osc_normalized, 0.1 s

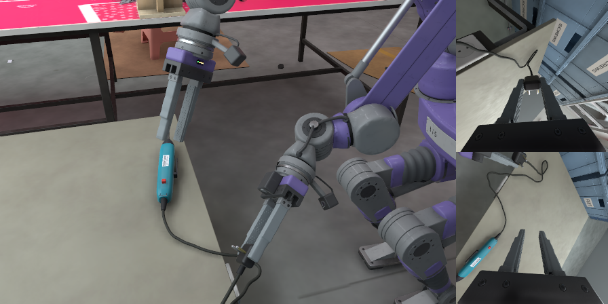R 684 45 673, 38 30 -88, 74 47 48, 30. L 592 209 529, 68 56 -47, -17 75 64, 33. Camera 741 629 1026, -21 -80 -56, -97 26 0

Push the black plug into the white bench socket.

[0.000, 0.000, 0.000, 0.000, 0.000, 0.000, 0.26, -0.040, 0.002, -0.026, -0.071, 0.084, 0.012, 1.00]
